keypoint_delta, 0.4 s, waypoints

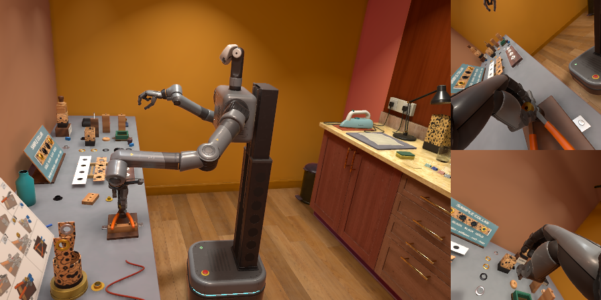R -463 500 2038, -58 82 -1, -82 -58 0, 26, tips 16 25 124, 25 68 124, 6 68 124, -13 40 66. L -369 738 1248, -1 100 0, 25 0 -97, 17, tips 21 -30 123, 25 -65 124, 6 -62 123, -13 -41 57. Base. Camera 809, 3 34 94, 100 -9 0

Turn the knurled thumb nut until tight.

R500500500496498500503503500t500500500i500499500m500500500r500500499 L501500500493500514507500486t497469487i499517494m500512495r500498499 B500500500
